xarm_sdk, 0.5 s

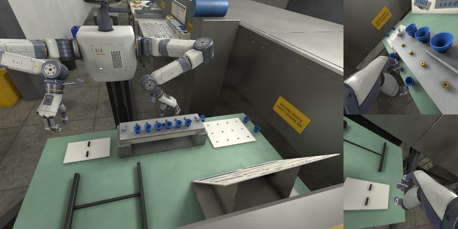R 486 -208 165, -1 1 -100, 92 -38 -1, 26, tips 15 27 125, 24 67 125, 6 68 125, -10 40 66, -21 39 60. L 415 277 81, 0 1 -100, -17 -99 -1, 43, tips 14 -18 125, 24 -76 125, 7 -76 126, -10 -41 66, -21 -39 60. Base. Camera 1085 97 690, -73 21 -65, 24 97 5
right.set_servo_cartesian([486.2, -207.5, 165.4, -179.3, -0.1, 67.6])
right.set_gripper_position(230)
right.move_thumb(15.3, 26.6, 124.6)
right.move_index(23.5, 67.3, 125.2)
right.move_middle(6.3, 67.9, 125.1)
right.move_ring(-9.9, 40.1, 65.6)
right.move_little(-21.4, 39.3, 59.7)
left.set_servo_cartesian([415.4, 276.9, 81.0, -179.6, 0.3, -9.8])
left.set_gripper_position(382)
left.move_thumb(14.5, -17.8, 124.7)
left.move_index(24.0, -75.8, 125.1)
left.move_middle(6.6, -76.1, 125.6)
left.move_ring(-9.9, -40.7, 65.8)
left.move_little(-21.1, -38.7, 59.9)
base.move(0.0, 0.0, 0.0)

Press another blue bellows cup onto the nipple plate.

right.set_servo_cartesian([485.6, -207.4, 165.6, -179.3, -0.2, 67.6])
right.set_gripper_position(233)
right.move_thumb(15.2, 26.0, 123.8)
right.move_index(23.9, 66.8, 125.4)
right.move_middle(5.8, 67.9, 125.4)
right.move_ring(-10.0, 40.9, 65.2)
right.move_little(-21.2, 39.5, 60.1)
left.set_servo_cartesian([414.7, 277.5, 67.1, -179.7, 0.0, -9.9])
left.set_gripper_position(384)
left.move_thumb(14.5, -17.9, 124.8)
left.move_index(23.9, -76.0, 125.1)
left.move_middle(6.2, -75.7, 125.1)
left.move_ring(-9.9, -40.8, 65.5)
left.move_little(-21.2, -39.2, 59.5)
base.move(-0.1, 0.0, 0.0)
